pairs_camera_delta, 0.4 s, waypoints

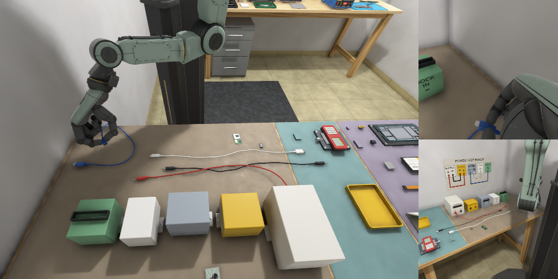R -328 9 606, 23 80 55, -86 43 -26, 0, tips 22 43 128, 25 70 131, 8 54 76, -14 52 67. Base. Camera 564, 3 -65 -76

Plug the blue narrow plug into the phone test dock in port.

position x=+14 y=+88 z=-14 rotation rx=-6.4 ry=+6.0 rz=+10.0 thumb thumb_x=+1 thumb_y=+8 thumb_z=-4 index index_x=+2 index_y=-9 index_z=-5 middle middle_x=+0 middle_y=+0 middle_z=+0 ring ring_x=+0 ring_y=+0 ring_z=+0 | base forward=+1 left=+0 turn_left=+0.0
